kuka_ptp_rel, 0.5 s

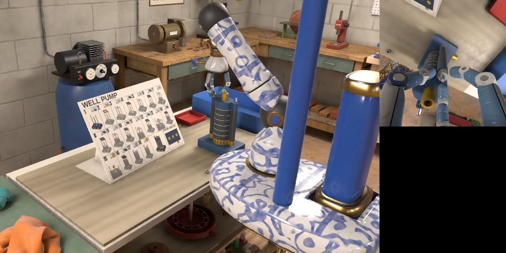R joints -17 42 -69 96 41 71 29, 469 -227 252, 0 0 -100, 0 -100 0, 27, tips 0 -22 146, 19 11 146, -18 11 146. Torso joints 578. Base. Camera -420 961 737, 60 -70 -40, -75 -66 4

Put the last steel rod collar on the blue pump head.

PTP_REL {A1 -8.02, A2 -3.98, A3 -5.47, A4 2.73, A5 -3.48, A6 2.12, A7 2.18}
GRIP(27.7)
